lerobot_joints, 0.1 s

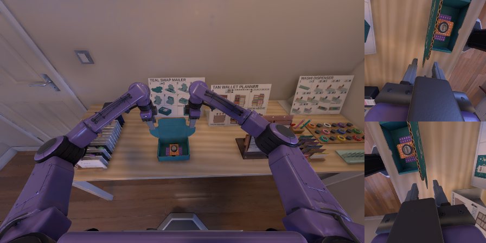R joints 81 17 104 69 -59 -116 -4, 582 -51 202, -3 8 -100, 100 5 -3, 40. L joints 74 35 113 83 -59 -122 -1, 570 163 202, -2 -9 -100, -100 -5 3, 40. Torso joints 798. Base. Head 0 48. Camera 128 0 713, 67 0 -74, 0 -100 0
{"right_j1.pos": 80.7, "right_j2.pos": 17.3, "right_j3.pos": 104.0, "right_j4.pos": 69.2, "right_j5.pos": -59.1, "right_j6.pos": -116.1, "right_j7.pos": -3.9, "right_grip.pos": 43, "left_j1.pos": 73.7, "left_j2.pos": 34.8, "left_j3.pos": 112.7, "left_j4.pos": 82.6, "left_j5.pos": -58.6, "left_j6.pos": -121.7, "left_j7.pos": -0.6, "left_grip.pos": 43, "t1.pos": 798.3, "forward.pos": 0.0, "left.pos": 0.0, "turn_left.pos": 0.0, "pan.pos": 0.0, "tilt.pos": 47.9}

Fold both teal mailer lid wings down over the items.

{"right_j1.pos": 78.4, "right_j2.pos": 16.6, "right_j3.pos": 103.3, "right_j4.pos": 68.1, "right_j5.pos": -61.7, "right_j6.pos": -113.5, "right_j7.pos": -5.8, "right_grip.pos": 43, "left_j1.pos": 70.7, "left_j2.pos": 33.8, "left_j3.pos": 113.2, "left_j4.pos": 81.5, "left_j5.pos": -62.0, "left_j6.pos": -119.9, "left_j7.pos": -2.3, "left_grip.pos": 43, "t1.pos": 798.4, "forward.pos": 0.0, "left.pos": 0.0, "turn_left.pos": 0.0, "pan.pos": -0.1, "tilt.pos": 47.8}
